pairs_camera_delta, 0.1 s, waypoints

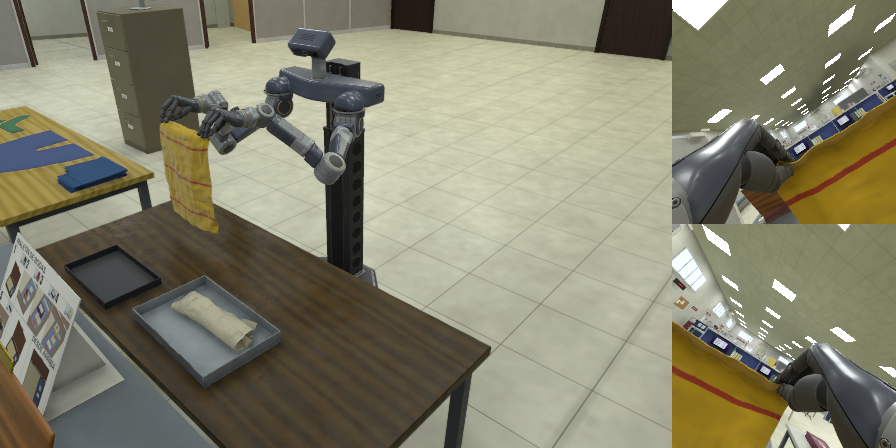R -595 -365 1834, -52 79 -33, -37 -56 -74, 0, tips 15 50 122, 23 53 127, 3 52 127, -12 47 122, -27 49 109. L -439 -296 1705, -62 75 -24, 38 55 74, 0, tips 15 -41 124, 22 -50 126, 3 -47 125, -12 -47 122, -27 -49 109. Base. Camera 990, -1 -88 -48

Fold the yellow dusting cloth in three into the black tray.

R: position x=-1 y=+1 z=+0 rotation rx=+0.2 ry=+0.1 rz=-0.2 thumb thumb_x=+7 thumb_y=+36 thumb_z=-26 index index_x=-5 index_y=-29 index_z=-15 middle middle_x=+3 middle_y=-16 middle_z=-9 ring ring_x=+0 ring_y=+0 ring_z=+0 little little_x=+0 little_y=+1 little_z=+0 | L: position x=-1 y=+1 z=+0 rotation rx=+0.0 ry=+0.0 rz=-0.1 thumb thumb_x=+7 thumb_y=-41 thumb_z=-27 index index_x=-4 index_y=+27 index_z=-15 middle middle_x=+3 middle_y=+13 middle_z=-8 ring ring_x=+0 ring_y=-1 ring_z=+0 little little_x=+0 little_y=-1 little_z=+0 | base forward=+39 left=+1 turn_left=-0.2
